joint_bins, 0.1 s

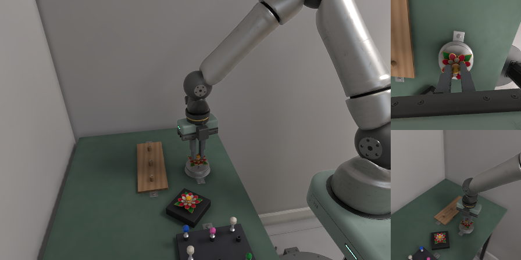R joints 72 35 49 117 -37 45 -103, 415 -244 70, 0 0 -100, -98 -20 0, 15. Torso joints 411. Camera 550 404 566, -17 -83 -53, -98 19 0

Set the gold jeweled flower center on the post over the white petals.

120 125 118 127 138 127 162 20 128
